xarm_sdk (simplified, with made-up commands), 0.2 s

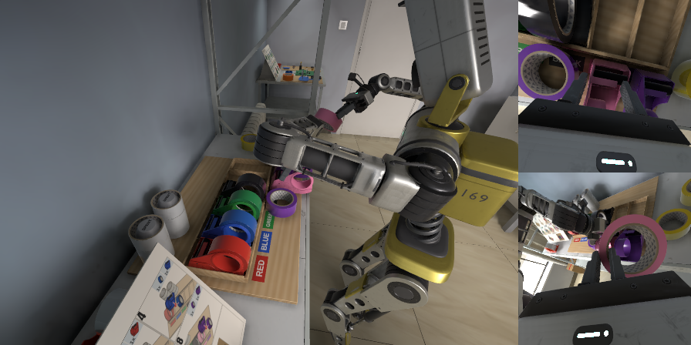R 338 -183 258, 40 79 -46, 72 -59 -38, 17. L 435 40 86, 34 16 -93, 41 -91 0, 60. Base. Camera 115 680 605, 45 -67 -59, -83 -56 1
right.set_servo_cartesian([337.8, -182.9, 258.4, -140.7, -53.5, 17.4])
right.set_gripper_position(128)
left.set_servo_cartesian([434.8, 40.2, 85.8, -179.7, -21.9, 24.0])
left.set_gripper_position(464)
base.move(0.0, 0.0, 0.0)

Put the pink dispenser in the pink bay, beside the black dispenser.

right.set_servo_cartesian([337.7, -182.9, 258.9, -140.7, -53.7, 17.5])
right.set_gripper_position(0)
left.set_servo_cartesian([438.3, 41.1, 75.8, -180.2, -22.1, 23.7])
